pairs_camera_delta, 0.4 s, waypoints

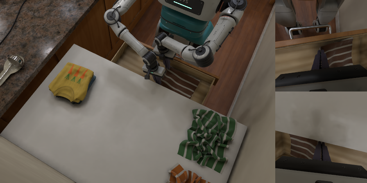R 131 -57 1560, 26 48 84, -84 -31 44, 4. L 195 -160 1609, 24 53 82, 85 30 -44, 3. Base. Camera 2121, 0 -44 -90

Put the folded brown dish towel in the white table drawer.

R: position x=-17 y=-1 z=+17 rotation rx=+0.3 ry=-0.6 rz=+0.3 grip=-4 | L: position x=-17 y=-2 z=+17 rotation rx=+0.8 ry=-0.6 rz=+0.3 grip=-3 | base forward=+0 left=+0 turn_left=+0.0
